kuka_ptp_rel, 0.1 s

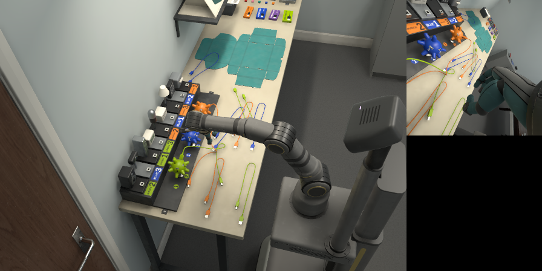R joints -14 25 -24 82 -22 84 87, 471 -111 226, -19 11 -98, -10 -99 -9, 12, tips 14 22 90, 15 57 91, 5 36 62. Torso joints 576. Base. Camera 137 869 1491, 23 -60 -77, -96 -28 -7

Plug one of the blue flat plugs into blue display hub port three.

PTP_REL {A1 4.71, A2 1.61, A3 0.88, A4 -3.15, A5 3.53, A6 0.52, A7 -8.17}
GRIP(5.9)
SET_thumb({thumb_x -0.8, thumb_y -14.8, thumb_z 5.0})
SET_index({index_x -2.0, index_y 11.0, index_z 5.3})
SET_middle({middle_x 0.0, middle_y 0.5, middle_z 2.3})
